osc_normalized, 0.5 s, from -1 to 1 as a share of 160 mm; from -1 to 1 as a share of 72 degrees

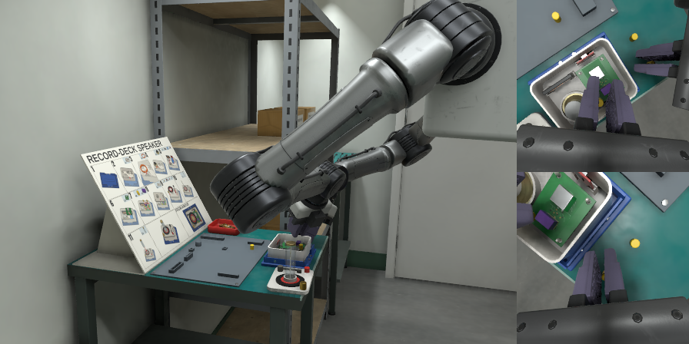R 415 -22 26, 16 44 -88, 94 -35 0, 8. L 393 58 73, 50 -22 -84, -39 -92 1, 12. Base. Camera -149 964 410, 58 -79 -18, -81 -59 1

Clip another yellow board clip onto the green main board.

[-0.095, 0.271, 0.300, 0.000, 0.000, 0.000, 0.99, 0.581, 0.118, -0.021, -0.069, -0.071, -0.486, 0.65, 0.000, 0.000, 0.000]
